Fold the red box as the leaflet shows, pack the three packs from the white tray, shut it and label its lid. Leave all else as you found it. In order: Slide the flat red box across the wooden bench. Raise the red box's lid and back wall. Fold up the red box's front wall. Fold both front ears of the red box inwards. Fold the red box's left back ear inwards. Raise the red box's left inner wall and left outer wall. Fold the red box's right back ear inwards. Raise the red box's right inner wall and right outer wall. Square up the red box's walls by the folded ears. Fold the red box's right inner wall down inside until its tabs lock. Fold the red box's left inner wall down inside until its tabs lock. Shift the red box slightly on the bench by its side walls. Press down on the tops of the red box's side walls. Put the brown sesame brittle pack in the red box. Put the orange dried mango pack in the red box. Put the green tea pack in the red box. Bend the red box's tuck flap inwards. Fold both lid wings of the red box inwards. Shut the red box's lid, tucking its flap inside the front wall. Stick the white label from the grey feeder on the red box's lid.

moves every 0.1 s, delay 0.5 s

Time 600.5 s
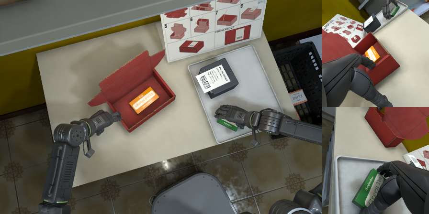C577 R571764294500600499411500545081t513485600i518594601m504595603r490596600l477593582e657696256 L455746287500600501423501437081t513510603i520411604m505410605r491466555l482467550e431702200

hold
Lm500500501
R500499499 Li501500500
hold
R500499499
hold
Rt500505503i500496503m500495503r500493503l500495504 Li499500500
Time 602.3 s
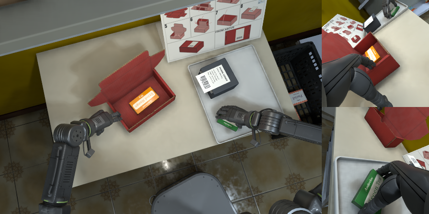C577 R571763294500600500411500545081t513488603i518588604m504585605r490585602l477585587e657696256 L455746287500600501423501437081t513510603i520411604m505410605r491466555l482467550e431702200

R499470499i500489503
R500455499t499521503m500492500
R500445499
R500443499
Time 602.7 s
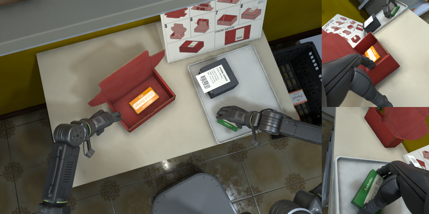C577 R571763294500600500411500545081t513489603i518587605m504584606r490584602l477582589e657696256 L455746287500600501423501437081t513510603i520411604m505410605r491466555l482467550e431702200

R500453499
R499470499
R500486499
hold
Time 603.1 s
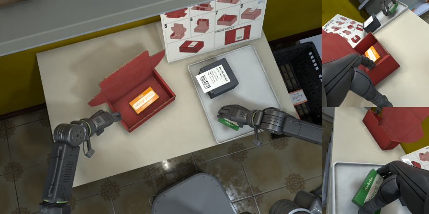C577 R571753294500600500411500545081t513492604i518587605m504585605r490585602l477581589e659695253 L455746287500600501423501437081t513510603i520411604m505410605r491466555l482467550e431702200

hold
hold
R483499504500494500500
R465499508500487500500
